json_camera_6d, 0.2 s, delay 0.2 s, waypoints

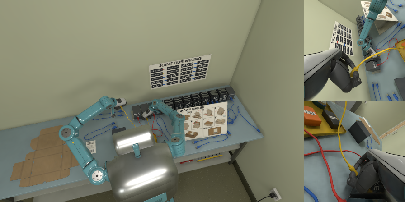R -46 169 1752, -1 56 83, -93 31 -21, 1, tips 20 34 106, 19 57 108, 7 44 63. L -226 46 1389, -16 40 90, -78 51 -37, 2, tips 18 -34 106, 19 -57 108, 7 -45 63. Base. Camera 1492, -5 -63 -78
{"right": {"position": [-0.046, 0.169, 1.752], "rotation": [0.372, 0.770, -0.518, -0.928, 0.306, -0.213], "gripper": 0.001, "thumb": [0.020, 0.034, 0.106], "index": [0.019, 0.057, 0.108], "middle": [0.007, 0.044, 0.063]}, "left": {"position": [-0.226, 0.046, 1.389], "rotation": [0.606, 0.761, -0.229, -0.779, 0.510, -0.365], "gripper": 0.002, "thumb": [0.018, -0.034, 0.106], "index": [0.019, -0.057, 0.108], "middle": [0.007, -0.045, 0.063]}, "base": [0.000, 0.000, 0.000]}

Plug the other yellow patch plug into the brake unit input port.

{"right": {"position": [-0.047, 0.166, 1.751], "rotation": [0.365, 0.783, -0.503, -0.931, 0.301, -0.206], "gripper": 0.000, "thumb": [0.019, 0.044, 0.101], "index": [0.021, 0.046, 0.102], "middle": [0.007, 0.044, 0.063]}, "left": {"position": [-0.227, 0.046, 1.390], "rotation": [0.618, 0.753, -0.225, -0.769, 0.520, -0.371], "gripper": 0.000, "thumb": [0.019, -0.044, 0.102], "index": [0.020, -0.046, 0.101], "middle": [0.007, -0.045, 0.063]}, "base": [0.000, 0.000, 0.000]}
